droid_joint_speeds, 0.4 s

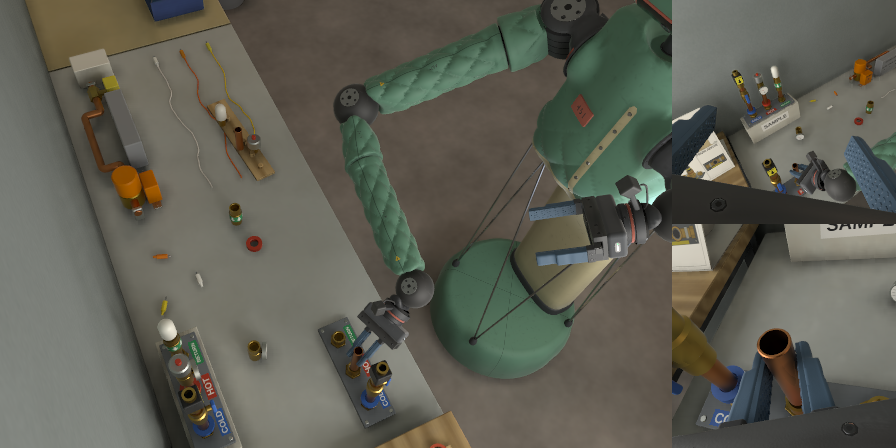R joints 64 18 -92 100 6 -65 -99, 805 175 124, 80 29 -52, 34 -94 0, 21. L joints 4 110 25 144 -108 37 34, 567 260 660, 83 -42 -38, -55 -75 -37, 110. Torso joints 779. Base. Camera 1135 555 1523, -27 -44 -86, -90 43 6

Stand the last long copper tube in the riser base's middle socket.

[-0.03, -0.01, -0.02, -0.04, -0.04, 0.03, 0.02, 1.00, 0.00, 0.00, 0.00, 0.00, 0.00, 0.00, 0.00, 0.00, 0.000, 0.000, 0.000, 0.000]
